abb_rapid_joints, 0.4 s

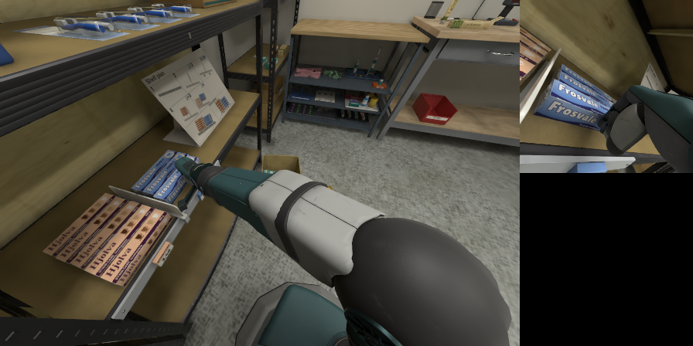R joints -79 19 104 -5 0, 172 644 667, 8 41 -91, 18 89 42, 0, tips 21 44 80, 18 48 125, 6 43 74. Torso joints 179. Base. Head 35 49. Camera 4 218 1129, 54 38 -75, 58 -81 0
MoveAbsJ [-78.8,19.0,104.2,-5.1,0.2], vmax, fine, tool0;
g_MoveTo 0.0;
Set_thumb [21.2,44.2,80.4];
Set_index [17.6,47.8,124.6];
Set_middle [6.0,43.4,74.3];
Set_torso [179.3];
Set_base [0.0,0.0,0.0];
Set_head [35.4,48.6];

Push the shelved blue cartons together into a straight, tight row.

MoveAbsJ [-79.5,21.3,100.8,-3.8,0.1], vmax, fine, tool0;
Set_thumb [21.8,44.3,80.4];
Set_index [17.2,48.5,124.4];
Set_middle [6.0,43.4,74.2];
